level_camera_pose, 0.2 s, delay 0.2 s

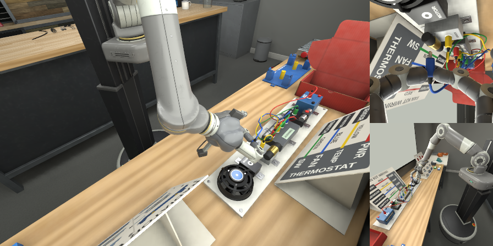R 187 401 347, 78 60 18, -23 0 97, 7, tips 0 -18 157, 30 94 176, 0 13 160, -30 107 171. Base. Camera 1356, -4 67 74, 100 5 0
R547600337578560518477500597007t500500500i500500500m500500500r500500500 B500500500

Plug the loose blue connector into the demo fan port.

R548608335585549518480498598000t500508496m500486493
